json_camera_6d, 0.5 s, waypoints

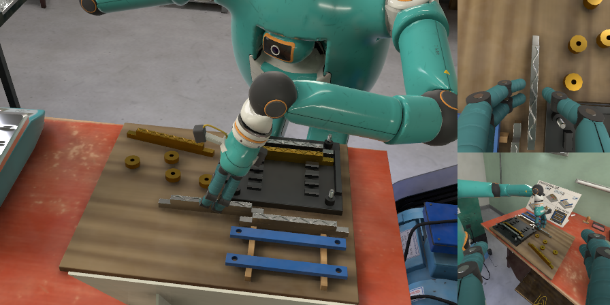R -140 -394 1123, 41 80 -45, -83 12 -55, 126, tips 0 -75 146, 12 74 147, -12 74 147. L -28 73 973, -40 68 61, 12 -62 77, 22, tips 0 20 145, 12 -19 147, -12 -19 147. Base. Camera 725, 3 -78 -63
{"right": {"position": [-0.140, -0.394, 1.123], "rotation": [0.389, -0.594, -0.704, -0.825, 0.115, -0.553], "gripper": 0.126, "thumb": [0.000, -0.075, 0.146], "index": [0.012, 0.074, 0.147], "middle": [-0.012, 0.074, 0.147]}, "left": {"position": [-0.028, 0.073, 0.973], "rotation": [-0.908, -0.382, -0.173, 0.116, -0.625, 0.772], "gripper": 0.022, "thumb": [0.000, 0.020, 0.145], "index": [0.012, -0.019, 0.147], "middle": [-0.012, -0.019, 0.147]}, "base": [0.000, 0.000, 0.000]}

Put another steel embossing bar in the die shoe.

{"right": {"position": [-0.140, -0.394, 1.123], "rotation": [0.389, -0.594, -0.704, -0.825, 0.115, -0.553], "gripper": 0.126, "thumb": [0.000, -0.075, 0.146], "index": [0.012, 0.074, 0.147], "middle": [-0.012, 0.074, 0.147]}, "left": {"position": [-0.029, 0.088, 0.985], "rotation": [-0.908, -0.383, -0.173, 0.116, -0.624, 0.773], "gripper": 0.023, "thumb": [0.000, 0.020, 0.145], "index": [0.012, -0.019, 0.146], "middle": [-0.012, -0.019, 0.146]}, "base": [0.000, 0.000, 0.000]}
